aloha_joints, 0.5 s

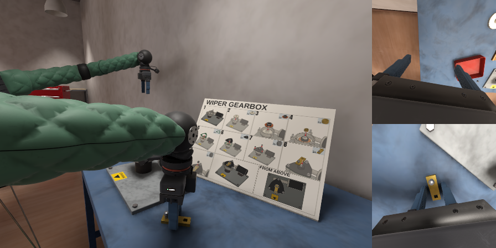R joints 112 78 -120 108 -89 80 62, 669 -562 874, 0 0 -100, 55 83 0, 36. L joints 106 48 -91 95 102 -100 48, 809 274 1123, 0 0 -100, 0 -100 0, 110. Torso joints 584. Camera 518 -903 1183, 44 87 -22, 90 -44 3
[1.853, 0.834, -1.582, 1.660, 1.774, -1.746, 0.844, 1.00, 1.961, 1.363, -2.101, 1.889, -1.546, 1.396, 1.091, 0.33, 0.584]

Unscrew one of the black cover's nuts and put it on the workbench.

[1.853, 0.834, -1.581, 1.661, 1.774, -1.746, 0.844, 1.00, 1.974, 1.367, -2.085, 1.893, -1.538, 1.422, 1.091, 0.33, 0.584]
